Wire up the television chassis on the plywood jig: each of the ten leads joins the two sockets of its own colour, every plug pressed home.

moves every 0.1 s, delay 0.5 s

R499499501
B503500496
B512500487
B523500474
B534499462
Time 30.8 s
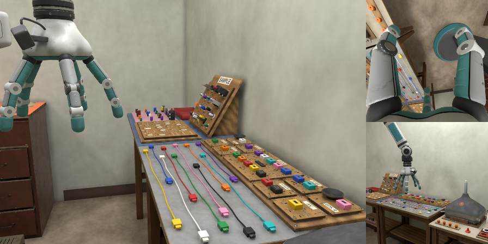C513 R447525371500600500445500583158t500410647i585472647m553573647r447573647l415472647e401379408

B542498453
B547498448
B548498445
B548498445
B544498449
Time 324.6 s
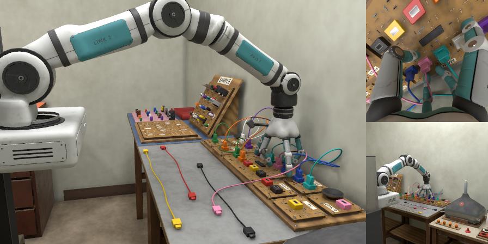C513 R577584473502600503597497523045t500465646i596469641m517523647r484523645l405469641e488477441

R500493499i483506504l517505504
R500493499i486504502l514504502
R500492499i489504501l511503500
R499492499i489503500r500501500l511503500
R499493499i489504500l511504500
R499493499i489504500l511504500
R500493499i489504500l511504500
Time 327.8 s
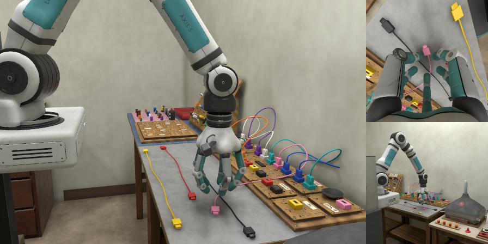C513 R519578416500600499475501597046t500469647i530490647m518525647r482525646l470490647e456435415

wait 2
R498508499500510500500
R497516497500520500500
R497520497500521499500
R497520498500517499500
R498517499500510500500
R499512500
R500507500
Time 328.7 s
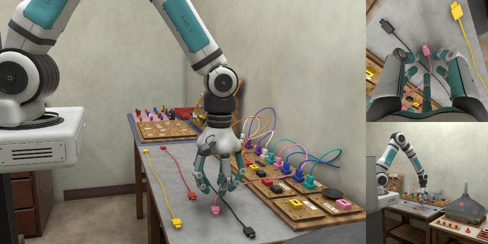C513 R519580416499600499486501599046t500469647i530490647m518525647r482525646l470490647e458437415

R499504499
R499502499
hold
hold
Ri489503500l510503500
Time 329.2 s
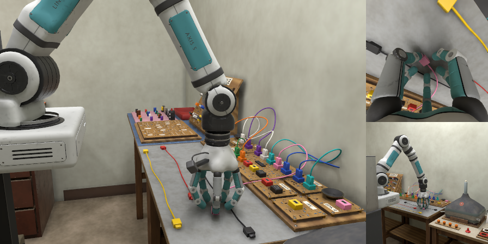C513 R518590416499600499507501600046t500469647i530490647m518525647r482525646l470490647e464441415

Ri491503501l509503501
Ri481506490l519506490
Ri481506490l519506490
Ri481506489l519506489
Ri482505487l518505487
hold
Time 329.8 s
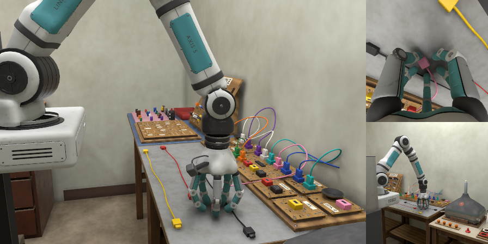C513 R518590415500600498507502600046t500469647i524492647m518525647r482525646l476492647e464441415

Rl518502487
Ri483500489l517500489
hold
hold
R500489508
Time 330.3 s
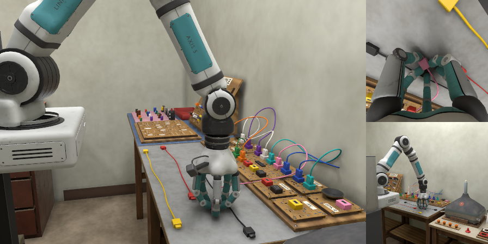C513 R518590415500600499506501600046t500469647i514498642m518525647r482525646l485498642e465441415

R500480516
R500485512
hold
R500499499
hold
